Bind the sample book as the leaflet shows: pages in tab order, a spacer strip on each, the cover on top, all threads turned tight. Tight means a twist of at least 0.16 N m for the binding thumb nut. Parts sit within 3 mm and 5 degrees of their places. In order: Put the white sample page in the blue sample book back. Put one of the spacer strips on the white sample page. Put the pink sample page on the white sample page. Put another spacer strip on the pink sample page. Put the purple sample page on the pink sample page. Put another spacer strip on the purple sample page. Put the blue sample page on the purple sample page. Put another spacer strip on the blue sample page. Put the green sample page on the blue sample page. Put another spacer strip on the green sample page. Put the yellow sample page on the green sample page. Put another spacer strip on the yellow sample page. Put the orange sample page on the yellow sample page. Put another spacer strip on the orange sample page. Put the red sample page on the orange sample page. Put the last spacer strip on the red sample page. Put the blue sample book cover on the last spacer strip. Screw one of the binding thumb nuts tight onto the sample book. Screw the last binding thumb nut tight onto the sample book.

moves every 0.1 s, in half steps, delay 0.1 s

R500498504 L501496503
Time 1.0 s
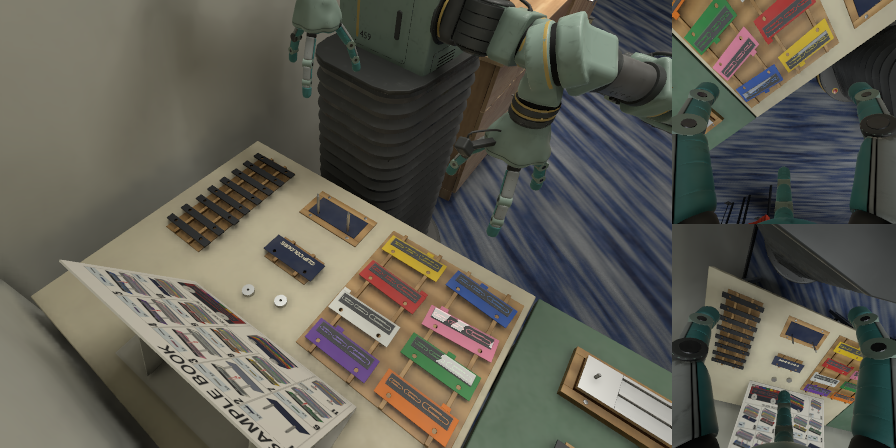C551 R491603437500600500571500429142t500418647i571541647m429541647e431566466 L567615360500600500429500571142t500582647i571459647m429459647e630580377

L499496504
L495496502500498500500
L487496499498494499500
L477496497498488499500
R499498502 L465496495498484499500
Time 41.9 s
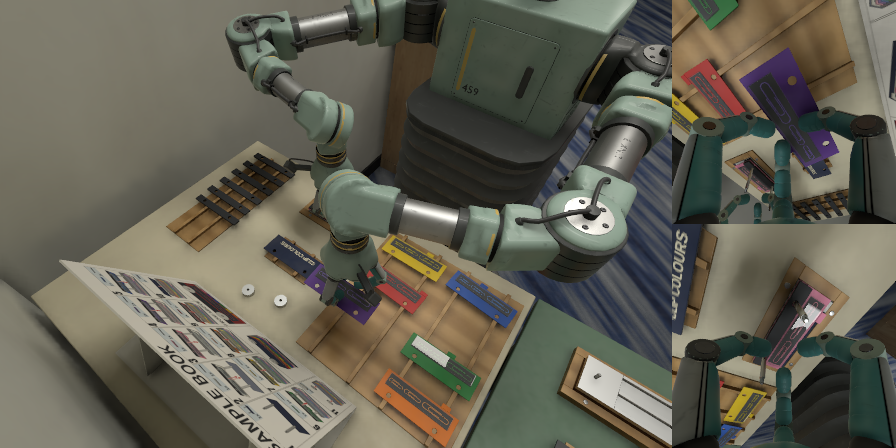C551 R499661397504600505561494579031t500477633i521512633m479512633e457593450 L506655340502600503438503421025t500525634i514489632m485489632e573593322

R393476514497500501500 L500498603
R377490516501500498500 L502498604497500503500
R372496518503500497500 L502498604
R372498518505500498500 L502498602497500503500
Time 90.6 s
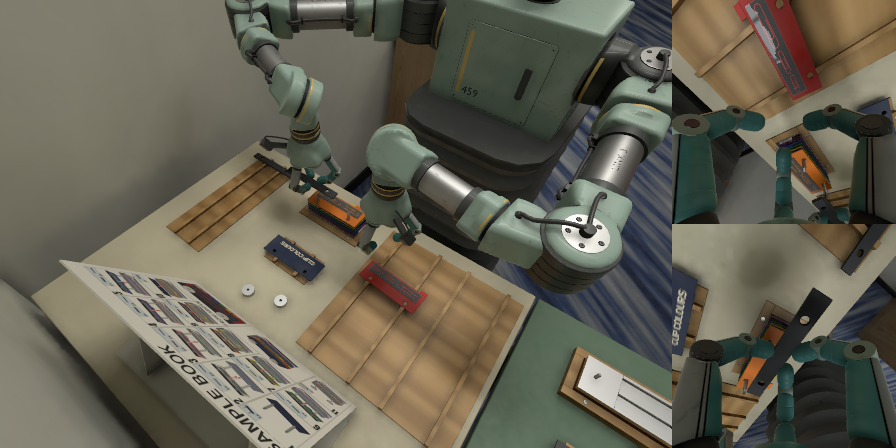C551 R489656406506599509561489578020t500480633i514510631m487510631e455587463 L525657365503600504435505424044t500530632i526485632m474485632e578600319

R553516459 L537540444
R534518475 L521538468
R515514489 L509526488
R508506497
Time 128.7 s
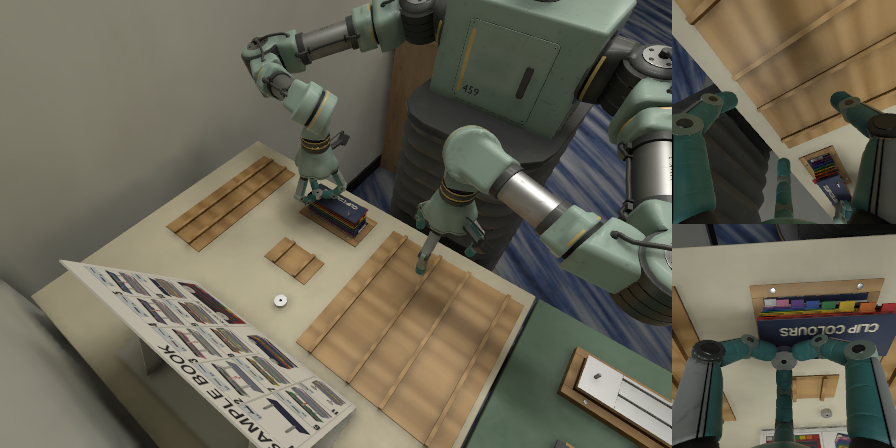C551 R490663403501600500525500403020t500483631i515509631m484510631e459613465 L550652359500600500438500421110t500563647i555469647m445468647e599597308

R502500501500564500500
R502500501500532500500
hold
Ri491496495m508493495
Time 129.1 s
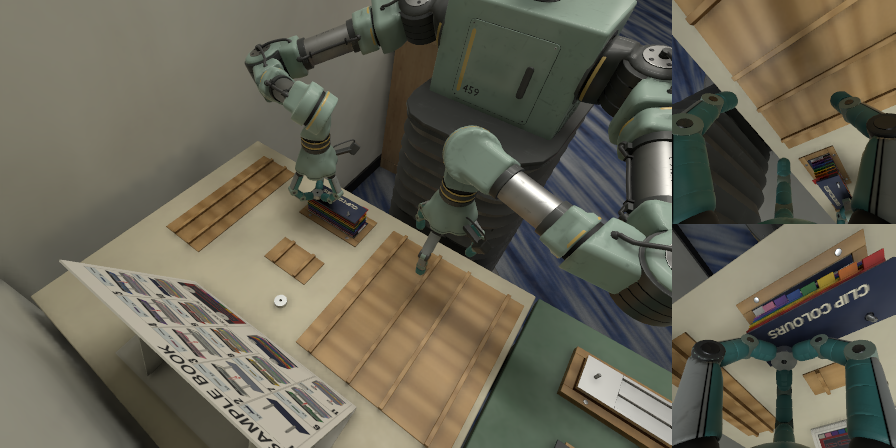C551 R490663403500600500489500401020t500483631i515509631m484510631e461616465 L550652359500600500438500421110t500563647i555469647m446468647e599597308

hold
R502496501500500500500t500504498i494497497m505495497
Rt500501499i498499499m502499499
R500494500500484500500t500499500i501500500m499501500
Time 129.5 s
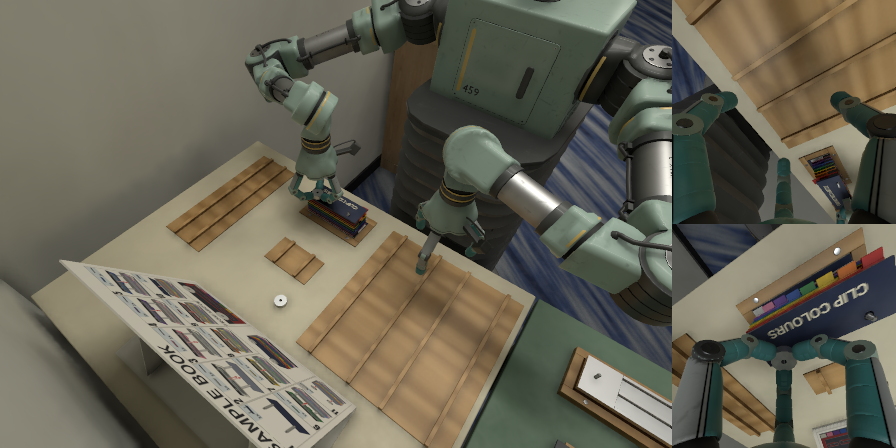C551 R490663403500600500488500401020t500483632i515509631m484509631e461617465 L550652359500600500438500421110t500563647i555469647m446468647e599597308

R500494500500442500500t500497500i502501500m498502500
R500494500499400502500t500497500i503502500m497502500
R502496501499372502500m498501500
R503496499500362500500m499500500
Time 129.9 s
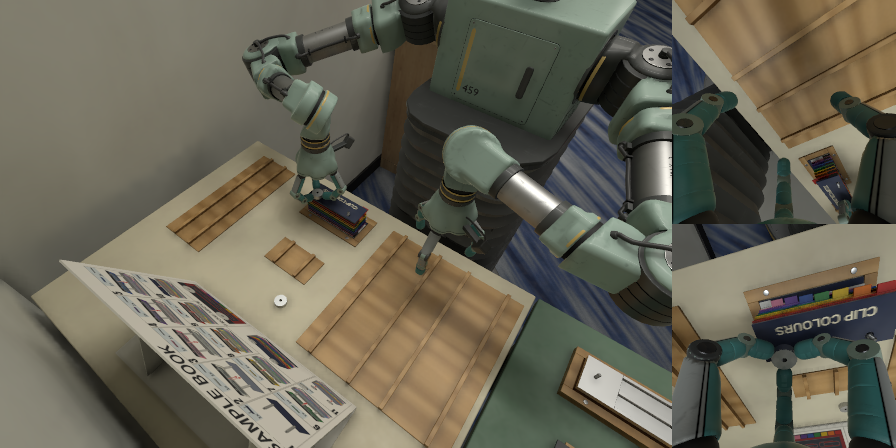C551 R490662403500600500525500403026t500479632i518511632m481511632e460614465 L550652359500600500438500421110t500563647i555469647m445468647e599597308

R502498501500360500500t500498500
R502496501500362500500i501500500
R502498501500362500500t500498501m499500501
R504496500500362500500i501500501
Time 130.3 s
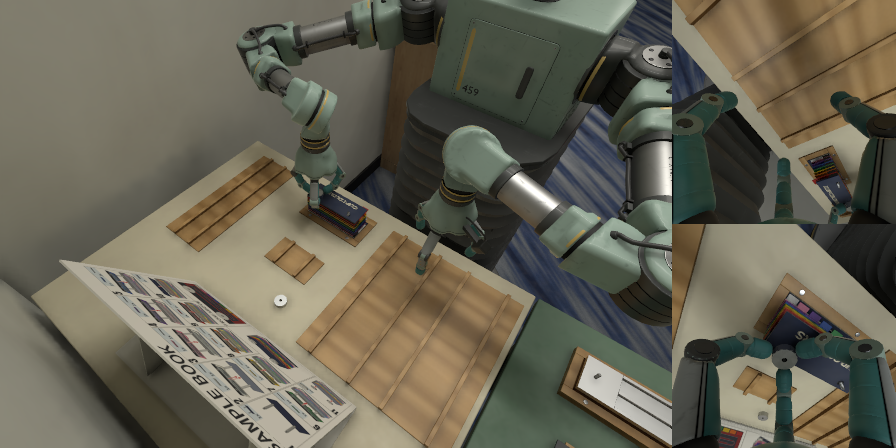C551 R490662403500600500588500453029t500478632i519511632m481511632e458607465 L550652359500600500438500421110t500563647i555469647m446468647e599597308

R502498501500360500500
R502496501500360500500
R502496501499362502500
R502496501499362502500
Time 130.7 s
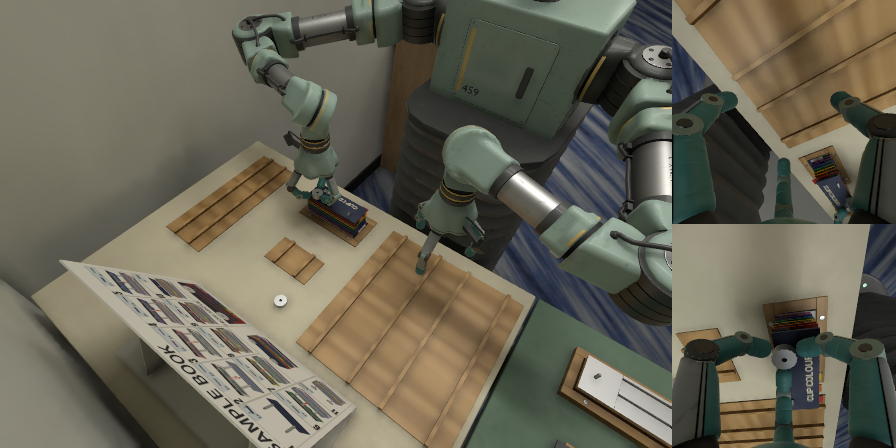C551 R490662403500600500594500535030t500477632i520511633m480511633e456601464 L550652359500600500438500421110t500563647i555469647m445468647e599597308

R504498501500362500500
R502498501500360500500
R502498501500362500500
R502496501499362502500
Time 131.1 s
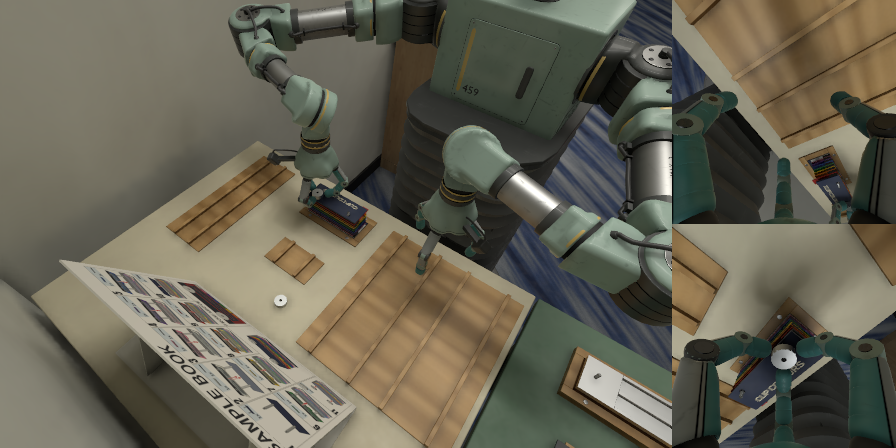C551 R490662403500600500537500593030t500477633i520512633m480511633e456595463 L550652359500600500438500421110t500563647i555469647m445468647e599597308

R502496501500362500500e498464488
R504496500500360500500
R503496499500360500500
R502498501499360502500
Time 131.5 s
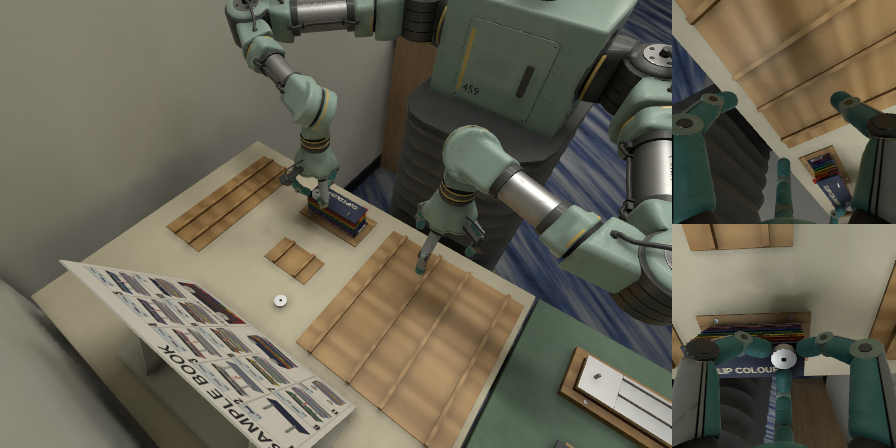C551 R490662403500600500456500590030t500477633i520512633m480511633e455589462 L550652359500600500438500421110t500563647i555469647m445468647e599597308

R502498501499362502500
R502498501500362500500
R504496501500362500500
R502496501500360500500
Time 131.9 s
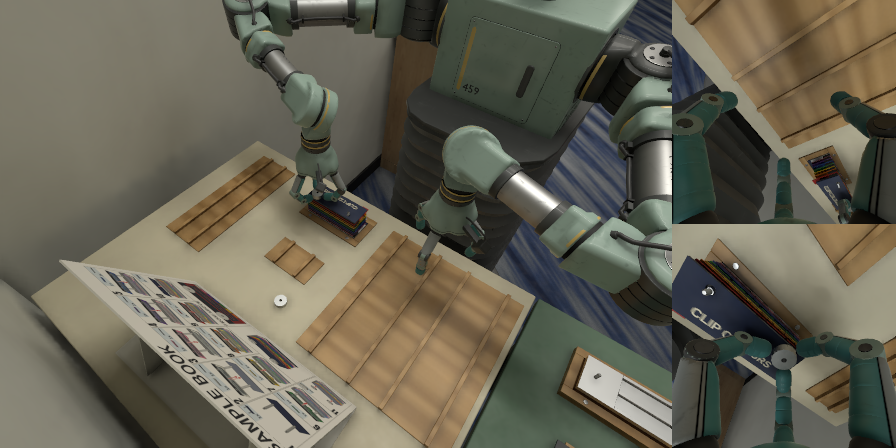C551 R490662403500600500404500528030t500477633i520511633m480511633e455584461 L550652359500600500438500421110t500563647i555469647m446468647e599597308

R502496501500360500500e501460486
R502498501500360500500
R502498501499362502500
R502498501499376502500
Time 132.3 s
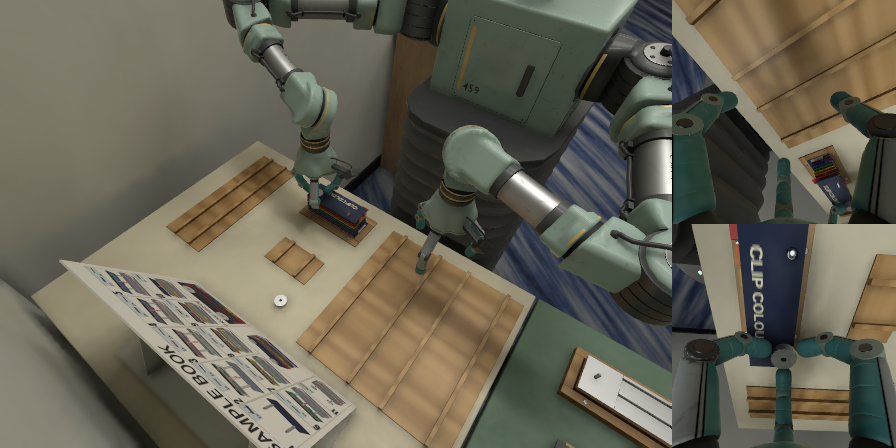C551 R490662403500600500415500447030t500477633i520511633m480511633e455577459 L550652359500600500438500421110t500563647i555469647m445468647e599597308

R502496501500416500500
hold
hold
hold
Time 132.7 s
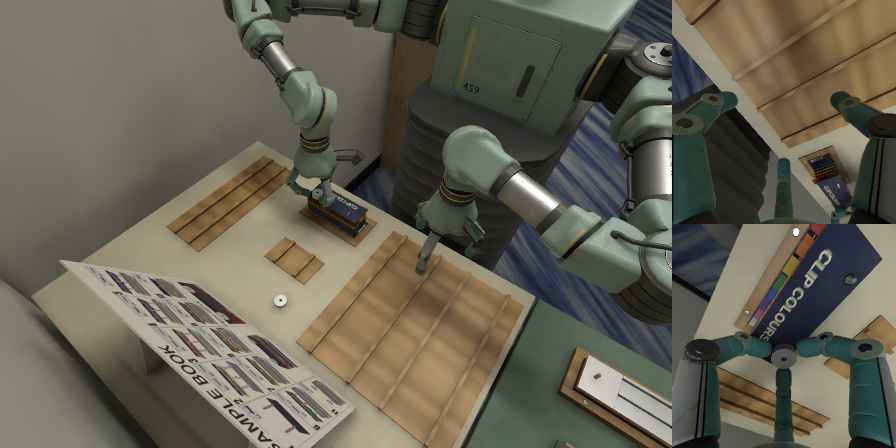C551 R490662403501600500448500414030t500477633i520511633m480511633e456573457 L550652359500600500438500421110t500563647i555469647m446468647e599597309

hold
R504500500501500503500t500505500i495498500m504498500
R504502500501508503500
R504502501501546503500t500505500i495497500m505498500
R502500501500592500500t500499500i495497500m505498500
